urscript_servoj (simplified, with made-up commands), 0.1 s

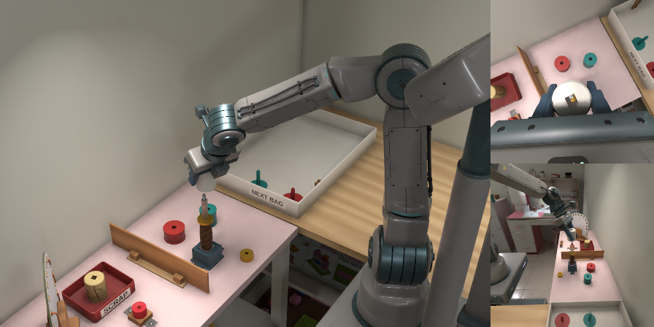R joints 61 8 84 118 -42 45 -112, 516 68 248, 47 -20 -86, -37 -93 1, 45. Torso joints 431. Camera -249 966 1108, 48 -66 -58, -81 -58 -1
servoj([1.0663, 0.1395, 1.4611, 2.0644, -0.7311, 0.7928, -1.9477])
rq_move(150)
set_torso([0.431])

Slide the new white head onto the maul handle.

servoj([0.9706, 0.1652, 1.3984, 2.0626, -0.7764, 0.8053, -1.8898])
rq_move(174)
